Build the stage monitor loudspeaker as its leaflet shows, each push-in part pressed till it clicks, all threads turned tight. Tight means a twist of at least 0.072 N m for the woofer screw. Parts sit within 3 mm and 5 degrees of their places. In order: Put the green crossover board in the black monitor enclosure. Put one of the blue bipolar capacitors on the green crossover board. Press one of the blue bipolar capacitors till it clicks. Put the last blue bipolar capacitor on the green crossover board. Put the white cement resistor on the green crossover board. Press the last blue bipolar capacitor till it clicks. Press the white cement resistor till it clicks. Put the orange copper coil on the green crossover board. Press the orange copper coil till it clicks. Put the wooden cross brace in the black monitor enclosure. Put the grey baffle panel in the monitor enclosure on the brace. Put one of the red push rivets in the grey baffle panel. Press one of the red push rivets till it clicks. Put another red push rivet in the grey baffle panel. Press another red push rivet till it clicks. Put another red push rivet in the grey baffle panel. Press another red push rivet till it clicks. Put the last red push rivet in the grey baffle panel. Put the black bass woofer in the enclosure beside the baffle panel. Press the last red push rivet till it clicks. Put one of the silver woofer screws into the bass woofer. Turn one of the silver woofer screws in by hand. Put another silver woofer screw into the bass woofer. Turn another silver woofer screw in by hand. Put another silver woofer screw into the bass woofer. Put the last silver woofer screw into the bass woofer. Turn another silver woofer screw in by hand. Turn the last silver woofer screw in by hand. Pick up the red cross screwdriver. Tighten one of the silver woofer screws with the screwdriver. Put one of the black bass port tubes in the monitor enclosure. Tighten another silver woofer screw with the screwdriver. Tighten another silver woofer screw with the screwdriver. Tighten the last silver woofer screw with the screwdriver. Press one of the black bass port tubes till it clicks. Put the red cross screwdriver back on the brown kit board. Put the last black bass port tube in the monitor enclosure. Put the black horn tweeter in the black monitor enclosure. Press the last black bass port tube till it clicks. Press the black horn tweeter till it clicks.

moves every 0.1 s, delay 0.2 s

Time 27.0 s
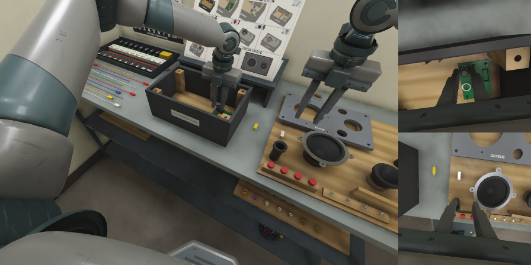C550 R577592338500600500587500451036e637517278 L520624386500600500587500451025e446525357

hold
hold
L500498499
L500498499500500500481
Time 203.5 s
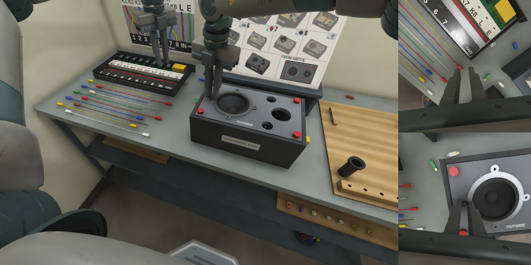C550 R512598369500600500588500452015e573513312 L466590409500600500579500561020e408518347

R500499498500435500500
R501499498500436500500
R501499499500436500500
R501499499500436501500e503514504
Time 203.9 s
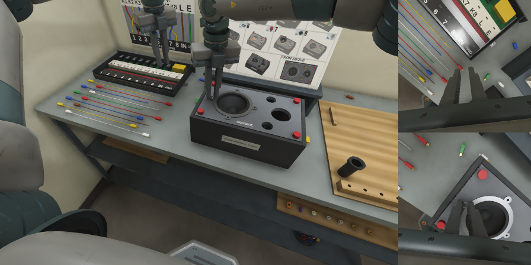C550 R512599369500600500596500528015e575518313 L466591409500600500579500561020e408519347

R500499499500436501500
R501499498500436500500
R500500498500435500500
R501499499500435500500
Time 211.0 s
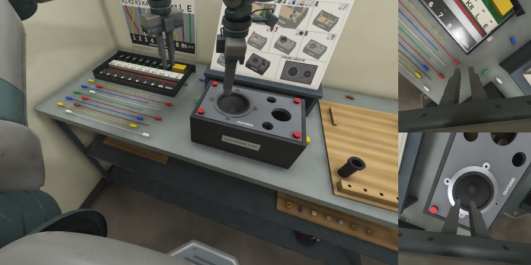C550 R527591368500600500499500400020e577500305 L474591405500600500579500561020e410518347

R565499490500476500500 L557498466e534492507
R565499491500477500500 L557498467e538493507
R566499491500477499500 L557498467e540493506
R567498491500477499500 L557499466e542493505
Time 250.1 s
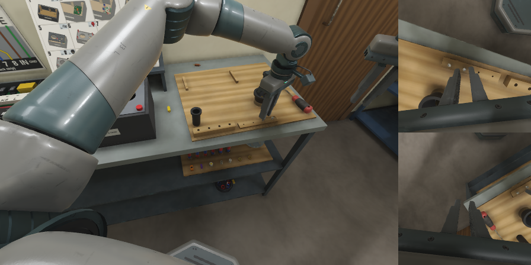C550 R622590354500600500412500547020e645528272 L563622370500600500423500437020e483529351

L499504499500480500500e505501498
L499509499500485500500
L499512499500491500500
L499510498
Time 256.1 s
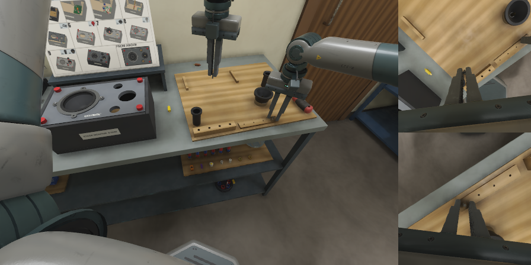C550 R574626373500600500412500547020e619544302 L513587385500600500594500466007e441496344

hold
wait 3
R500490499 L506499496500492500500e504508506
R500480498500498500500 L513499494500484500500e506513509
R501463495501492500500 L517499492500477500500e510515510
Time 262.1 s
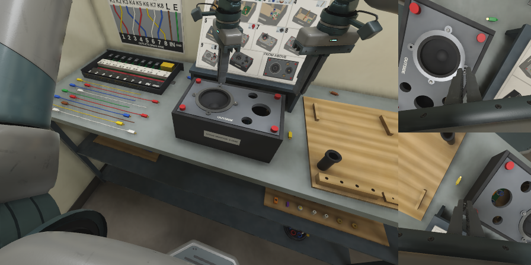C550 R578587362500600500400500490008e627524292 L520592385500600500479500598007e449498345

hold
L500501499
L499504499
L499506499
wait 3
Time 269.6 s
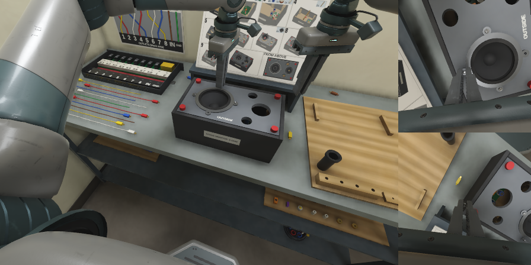C550 R578587362500600500400500490008e627524292 L520598385500600500444500417007e439525357

L499500499500568500500
L499500499500568500500e502509502
L499500499500568500500
L500500499500568500500e502509502
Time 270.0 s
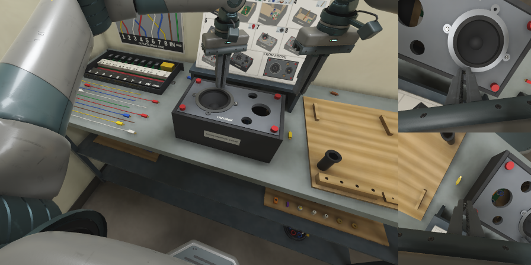C550 R578587362500600500400500490008e627524292 L520598385500600500401500486007e439529358

L500500499500564500500
L500500499500545500500
L500500499500523500500
hold
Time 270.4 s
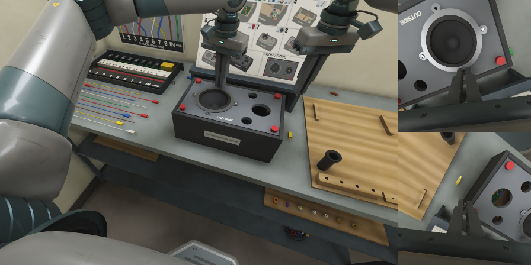C550 R578587362500600500400500490008e627524292 L520598385500600500422500563007e439531358

hold
hold
L499500499500500499510
L499500499500500499508
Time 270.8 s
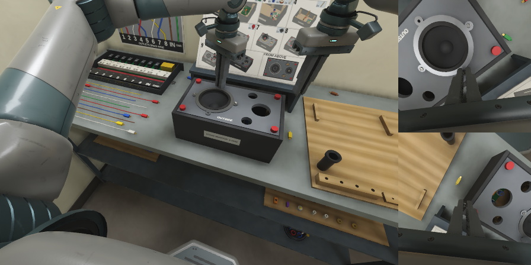C550 R578587362500600500400500490008e627524292 L520598385500600500437500577007e439533358

hold
hold
L500498499500496500500
L500499499500478500500e503495499
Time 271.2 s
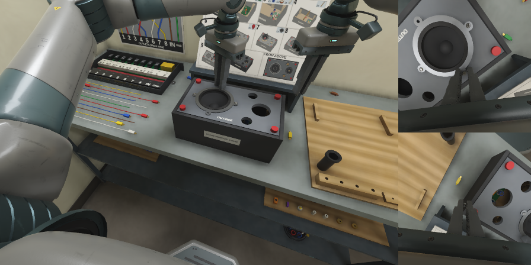C550 R578587362500600500400500490008e627524292 L520599385500600500437500578015e439533358

L500499499500457500500
L500499499500442500500
L500499499500437501500
L500499499500435501500e506493499
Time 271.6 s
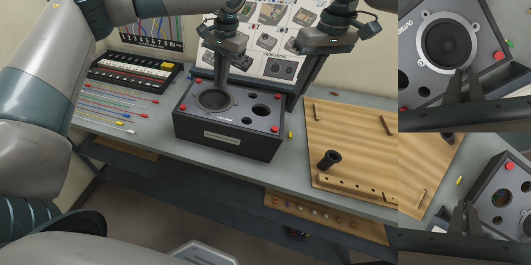C550 R578587362500600500400500490008e627524292 L520598385500600500421501561015e439531358

L500499499500435500500
L500498499501435500500
L500499499500435500500e503493498
L499499499500435500500
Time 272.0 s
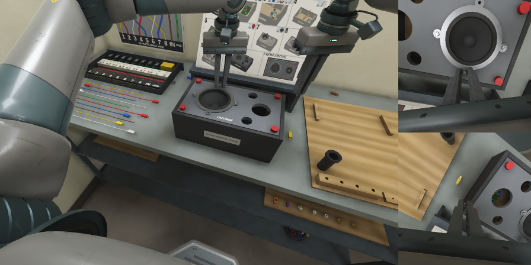C550 R578587362500600500400500490008e627524292 L520599385500600500401500488015e439529357

L500499499500435500500
L500499498500436500500e504491498
L500499499500436500500
L500499499500436500500
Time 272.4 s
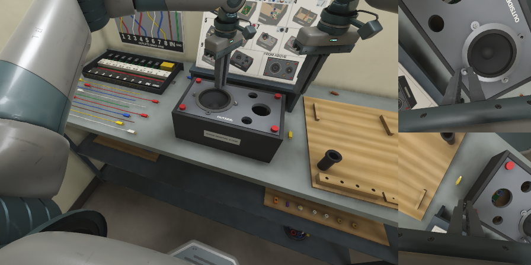C550 R578586362500600500400500490008e627524292 L520598385500600500439500421015e439526357

L500499498500435500500e506491498
L499499499500435500500
L500499499500435500500e506489497
L499499499500435500500
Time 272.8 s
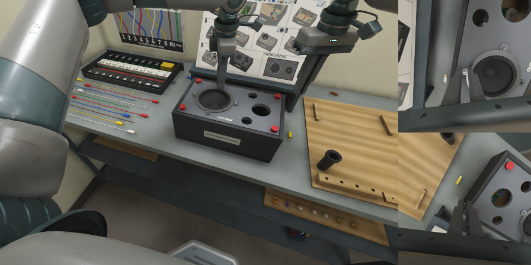C550 R578587362500600500400500490008e627524292 L520599385500600500512500401015e440522356

L500499499500435500500e507488496
L500499499500435500500
L500499499500436500500
L500498499500436500500e507489496
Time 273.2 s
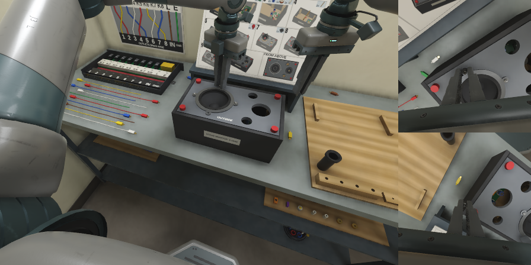C550 R578587362500600500400500490008e627524292 L520599385500600500579500439015e441518355

L499499499500436500500
L499499499500435500500e508487495
L499499499500435500500
L500499499500435500500e509486494
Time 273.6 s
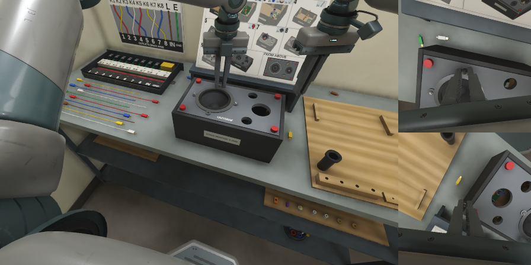C550 R578587362500600500400500490008e627524292 L520598385500600500599500513015e443513353

L500499499500435500500
L500499499500435500500e511485493
L500499499500439500500
L500499498501458500500
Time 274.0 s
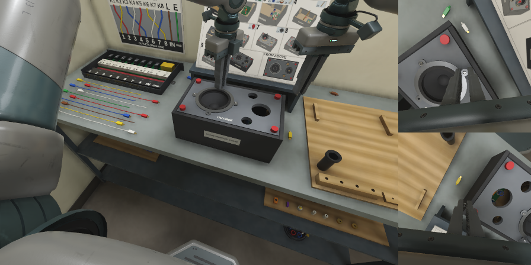C550 R578587362500600500400500490008e627524292 L520599385500600500560501580015e445508351

L500499499501479500500
hold
hold
hold
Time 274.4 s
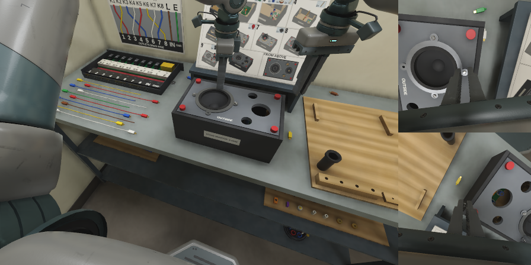C550 R578587362500600500400500490008e627524292 L520599385500600500508500600015e447504349

L500499499500500500485
hold
hold
hold
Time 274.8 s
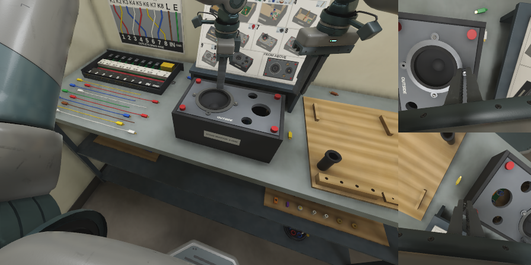C550 R578587362500600500400500490008e627524292 L520599385500600500507500600008e448504349

L500499499500512499500
L500499499500533499500e497511505
L500499499500552500500
L499499499500562500500
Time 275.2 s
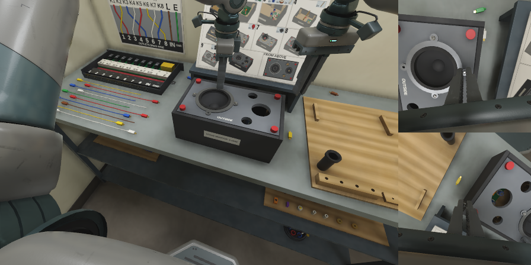C550 R578587362500600500400500490008e627524292 L520599385500600500514500599008e447504349

L500499499500564500500e493519509
L500499499500565499500
L500499499500565500500e496516507
L500499499500565500500
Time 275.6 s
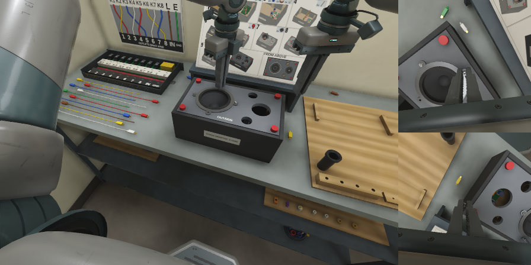C550 R578587362500600500400500490008e627524292 L520599385500600500577500564008e445509351

L500498499500565500500e497515505
L499498499500565500500
L499498499500565500500e498515505
L499498499500565500500
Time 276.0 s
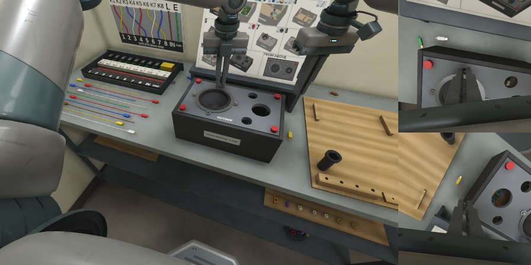C550 R578587362500600500400500490008e627524292 L520599385500600500599500490008e442514353

L500498499500565500500e499515505
L500498499500565500500e499513504
L500498499500565500500
L500498499500565500500e501513504
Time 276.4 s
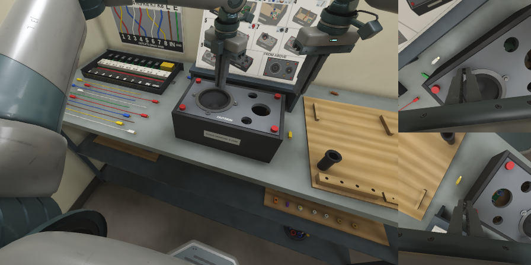C550 R578587362500600500400500490008e627524292 L520599385500600500562500422008e441519355

L500498499500565500500
L500498499500566499500e499511503
L499498499500565499500
L499498499500565499500e500510503
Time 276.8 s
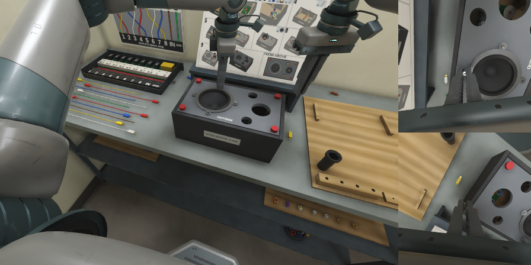C550 R578587362500600500400500490008e627524292 L520598385499600500488500401008e440523356

L499498499500565500500
L500498499501565500500e502508502
L500498499501565500500
L500498499501565499500
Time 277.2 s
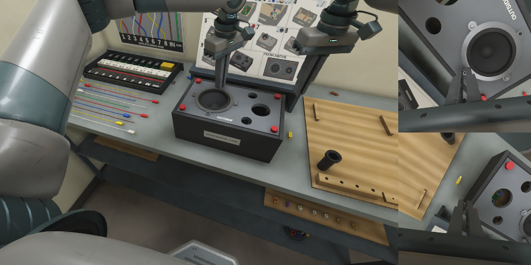C550 R578587362500600500400500490008e627524292 L520599385500600499421499439008e439527357

L500498499500566499500e500509502
L500498499500565499500
L500498499500565500500
L500498499500565500500e503509502
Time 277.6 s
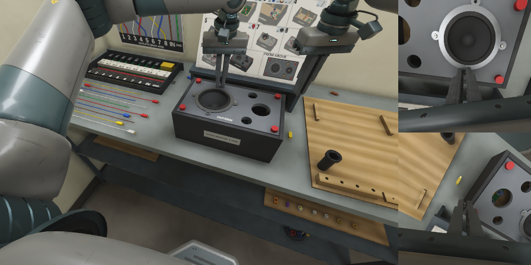C550 R578587362500600500400500490008e627524292 L520599385500600500401500514008e439530358

L500498499500554500500
L500498499500532500500
hold
hold
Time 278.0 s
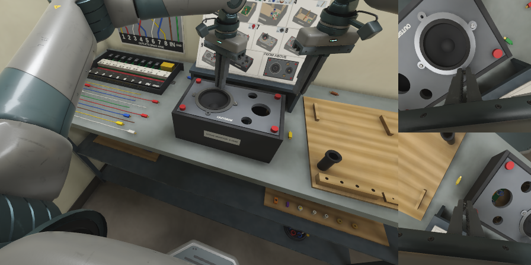C550 R578587362500600500400500490008e627524292 L520599385500600500435500576008e439532358

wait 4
L501497499
hold
hold
L501497499501501499510
L501497499501501499507
hold
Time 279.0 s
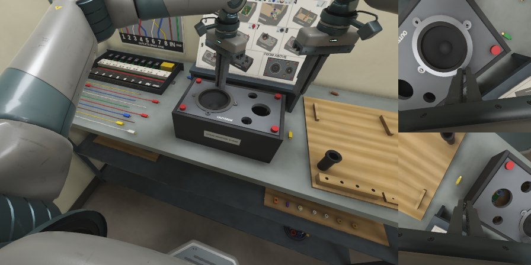C550 R578587362500600500400500490008e627524292 L520599385499600499439500579008e439533358

hold
L499500499500488500500
L499500498500467500500e504497500
L499499498500448500500
